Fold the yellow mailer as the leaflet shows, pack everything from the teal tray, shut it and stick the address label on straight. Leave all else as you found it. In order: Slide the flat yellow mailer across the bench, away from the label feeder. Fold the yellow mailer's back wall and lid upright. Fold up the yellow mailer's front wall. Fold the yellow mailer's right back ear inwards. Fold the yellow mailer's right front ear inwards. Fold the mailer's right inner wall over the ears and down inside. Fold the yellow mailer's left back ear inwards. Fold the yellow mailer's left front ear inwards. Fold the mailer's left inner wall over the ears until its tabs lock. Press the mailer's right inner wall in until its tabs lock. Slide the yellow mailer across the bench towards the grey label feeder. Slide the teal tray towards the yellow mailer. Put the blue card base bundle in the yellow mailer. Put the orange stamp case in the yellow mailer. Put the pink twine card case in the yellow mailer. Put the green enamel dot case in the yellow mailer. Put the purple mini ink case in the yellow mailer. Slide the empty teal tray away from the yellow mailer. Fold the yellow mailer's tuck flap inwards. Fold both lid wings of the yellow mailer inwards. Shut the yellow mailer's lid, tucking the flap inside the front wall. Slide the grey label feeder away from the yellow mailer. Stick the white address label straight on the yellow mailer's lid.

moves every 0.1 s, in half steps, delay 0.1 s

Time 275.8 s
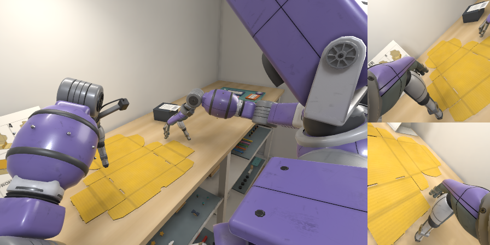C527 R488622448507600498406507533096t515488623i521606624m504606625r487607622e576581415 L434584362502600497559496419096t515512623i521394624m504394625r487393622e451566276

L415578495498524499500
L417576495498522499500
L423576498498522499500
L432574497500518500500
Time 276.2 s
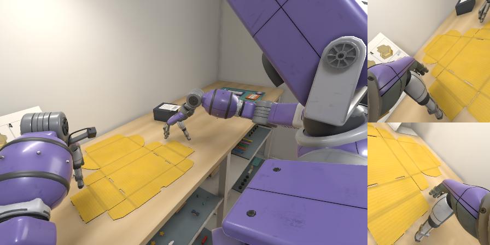C527 R488622448507600498406507533096t515488623i521606624m504606625r487607622e576581415 L416600361503600494544494411096t515512623i521394624m504394625r487393622e452571276

L450570500500512500500
L466566503499508502500
L480562507499504502500
L489556506
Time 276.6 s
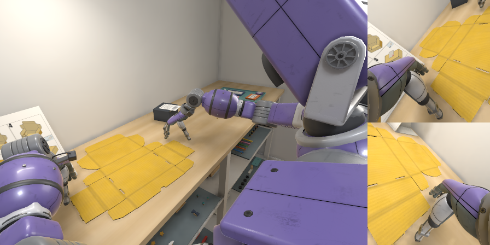C527 R488622448507600498406507533096t515488623i521606624m504606625r487607622e576581415 L405614361503600493535493407096t515512623i521394624m504394625r487393622e453574282

L496534505
hold
hold
L500500500
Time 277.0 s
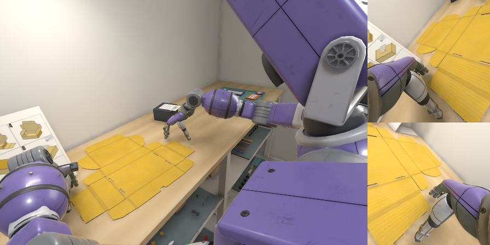C527 R488622448507600498406507533096t515488623i521606624m504606625r487607622e576581415 L404622362503600493535493406096t515512623i521394624m504394625r487393622e454577285

R500504500 L500504500
R502518501 L503518499
R504530500 L503530497
R505530498 L503528497
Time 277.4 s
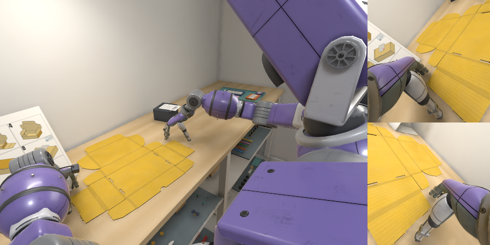C527 R488624448506600498406507533096t515488623i521606624m504606625r487607622e577581415 L404624362502600493535493406096t515512623i521394624m504394625r487393622e455577284

R503520497 L503518499
R503512497 L503510497
R506510496 L506508496
R510508491 L510506491
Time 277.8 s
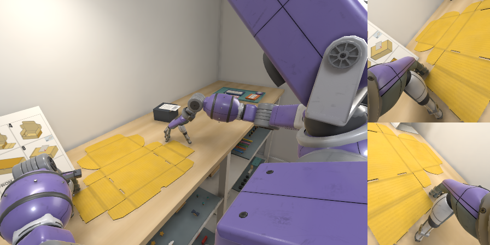C527 R489627448505600499406505533096t515488623i521606624m504607625r487607622e578583414 L405627362502600494535494406096t515512623i521394624m503393625r487393622e455579283

R515506485 L517506485
R525506478497498497500m501496501 L528504475499498497500
R533504473m501495502 L539504464m502504501
R542504468499496497500m501494502 L551502456496496498500m501505501
